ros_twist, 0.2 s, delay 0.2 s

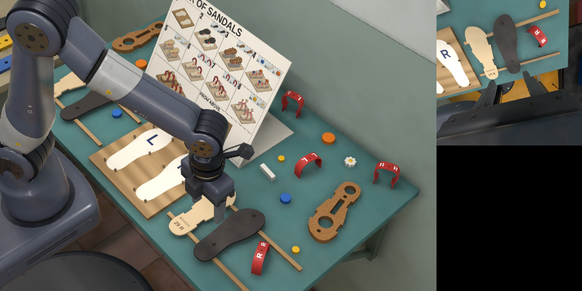R 296 -318 148, 0 0 -100, 1 -100 0, 60. Base. Camera -179 -897 1176, 44 50 -75, 76 -65 0

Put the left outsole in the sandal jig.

twist: {linear: {x: 0.032, y: -0.022, z: -0.196}, angular: {x: 0.02, y: 0.02, z: 0.00}}
gripper: {position: 0.060}
cmd_vel: {linear: {x: 0.000, y: 0.000}, angular: {z: 0.00}}
